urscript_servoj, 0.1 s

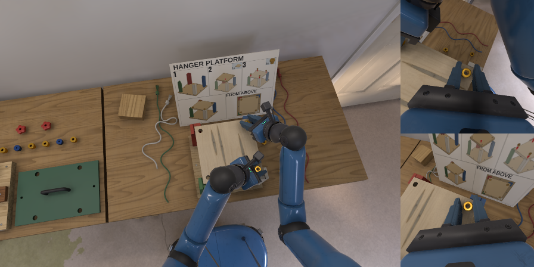R joints 3 12 118 23 -91 155, 594 -154 1050, 60 36 -72, 52 -86 0, 28. L joints -37 11 120 24 -93 154, 417 -155 1052, 20 -66 -72, -96 -28 0, 28. Torso joints 717. Base. Camera 264 70 1940, 33 -5 -94, -16 -99 -1
servoj([0.0493, 0.2157, 2.0533, 0.4023, -1.5880, 2.6989]) # right
rq_move(179) # right
servoj([-0.6494, 0.1893, 2.1012, 0.4234, -1.6286, 2.6803]) # left
rq_move(179) # left
set_torso([0.717])
set_base([0.000, 0.000, 0.0000])

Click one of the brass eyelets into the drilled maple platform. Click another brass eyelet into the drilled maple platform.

servoj([0.0493, 0.2358, 2.0700, 0.4028, -1.6215, 2.7129]) # right
servoj([-0.6464, 0.2076, 2.1179, 0.4265, -1.6605, 2.6923]) # left
set_base([0.000, 0.000, -0.0001])
